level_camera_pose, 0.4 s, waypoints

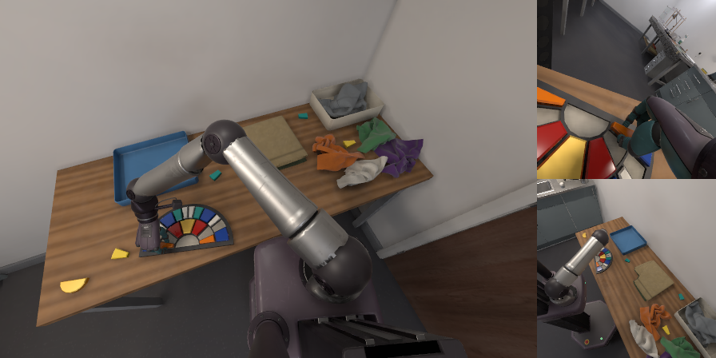R -368 778 171, 0 100 -1, -2 -1 -100, 6, tips 15 33 124, 15 61 125, 7 45 63, -10 43 56, -22 42 50. Base. Camera 803, 0 87 49, 100 0 0
R408694293500600499498499400006t500500500i500500500m500500500r500500500l500500500 B500500500

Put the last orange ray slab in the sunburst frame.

R408695293500600499498499400012t500494500i500505500 B500499500
